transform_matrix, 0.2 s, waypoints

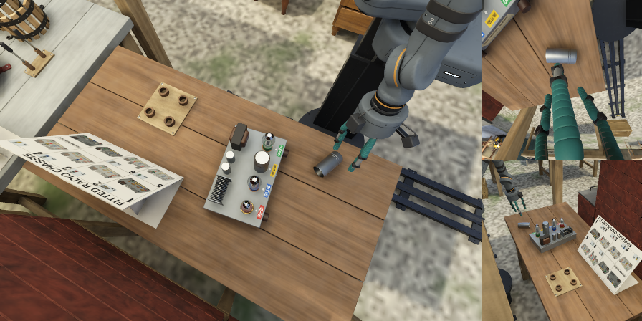R 412 -22 151, 23 9 -97, -93 -29 -25, 75. Base. Camera 741 -183 820, -25 -17 -95, -45 89 -4
matrix: 0.298 -0.925 0.234 0.412 -0.955 -0.286 0.085 -0.022 -0.012 -0.249 -0.968 0.151; gripper: 0.075
base: 0.000 0.000 0.000

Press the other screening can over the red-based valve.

matrix: 0.495 -0.864 0.093 0.400 -0.868 -0.489 0.085 -0.042 -0.028 -0.123 -0.992 0.113
